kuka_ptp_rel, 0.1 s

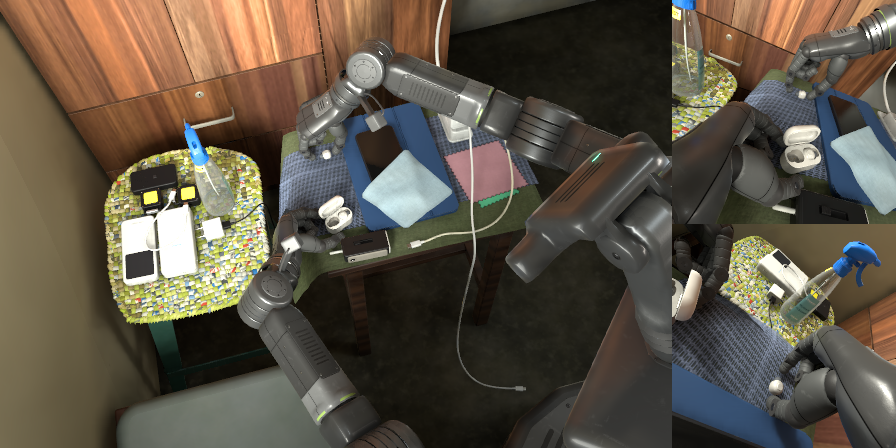R joints 88 23 -33 48 64 -69 -41, 785 -237 543, 0 0 -100, 71 70 0, 18, tips 15 24 124, 15 69 125, 6 44 75, -10 40 66, -22 39 60. L joints 75 0 -33 52 78 -57 7, 692 -106 543, -39 -76 -53, -90 42 5, 23, tips 15 -20 124, 16 -73 125, 6 -44 75, -10 -40 67, -21 -39 59. Torso joints 22. Camera 289 363 1633, 31 -38 -87, -85 -52 -8

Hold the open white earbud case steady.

R: PTP_REL {A1 -0.11, A2 0.07, A3 0.02, A4 0.12, A5 0.01, A6 0.01, A7 0.01}
R: GRIP(0.7)
R: SET_thumb({thumb_x -0.4, thumb_y 1.1, thumb_z 0.0})
R: SET_index({index_x 0.0, index_y -1.6, index_z 0.0})
L: GRIP(16.7)
L: SET_thumb({thumb_x 0.0, thumb_y -1.5, thumb_z 0.0})
L: SET_index({index_x 0.0, index_y 1.5, index_z 0.0})
